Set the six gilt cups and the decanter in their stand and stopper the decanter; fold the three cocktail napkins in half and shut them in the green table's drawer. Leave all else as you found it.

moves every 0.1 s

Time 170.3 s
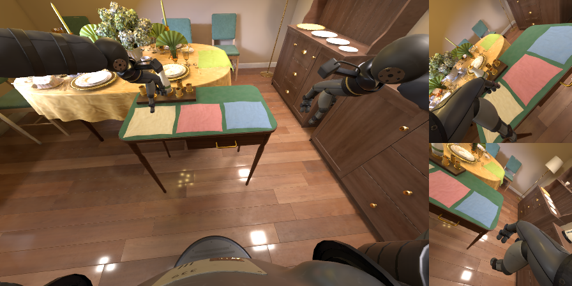C550 R574574343495600499506502600042t515518624i524575625m507575625r490540566l478539560e633550268 L444582374500600500484500401096t515512623i521394624m504394625r487393622l472396602e394515286 E494550

R475512499497499513500
R470513497495500516500
R465513495494502519500
R460514493492503523500
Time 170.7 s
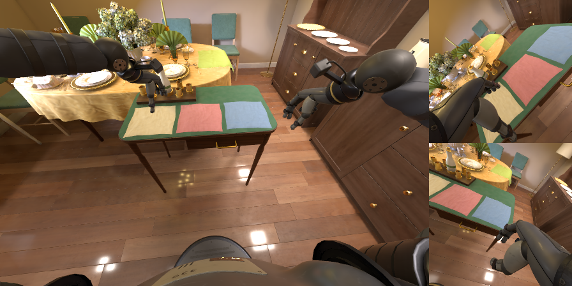C550 R560580341471595492505510599042t515518624i524575625m507575625r490540566l478539560e633552269 L444582374500600500484500401096t515512623i521394624m504394625r487393622l472396602e394515286 E494550

R457513491489503526500
R455511489487505529500
R453508488484508531500e499503505
R453504487480510533500e499503505
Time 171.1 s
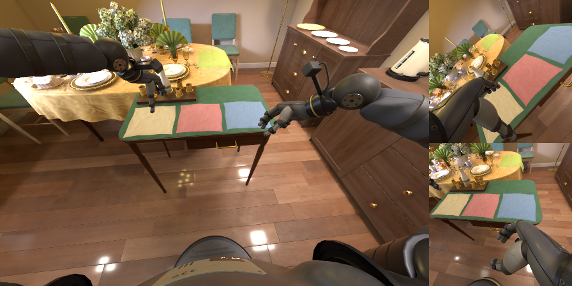C550 R538584336433571479504532595042t515518624i524575625m507575625r490540566l478539560e632554272 L444583374500600500484500401096t515512623i521394624m504394625r487393622l472396602e394515286 E494550

R455498489476512535500e498506506
R459494491473515537500e497507506
R463490496469517538500e497510506
R468487501465519539500e496512508
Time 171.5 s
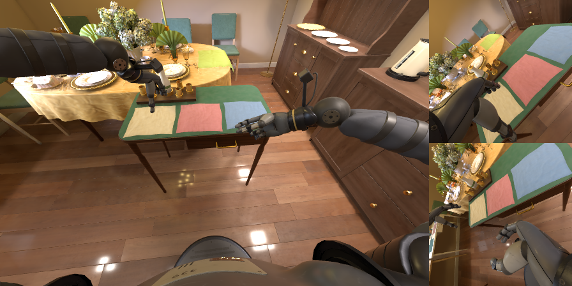C550 R519579332403515480495567574042t515518624i524575625m507575625r490540566l479539560e631557275 L444583374500600500484500401096t515512623i521394624m504394625r487393622l472396602e395515286 E494550

R474485508462520539500
R480483514459521540500
R487483521456522541500
R494486526454521542500
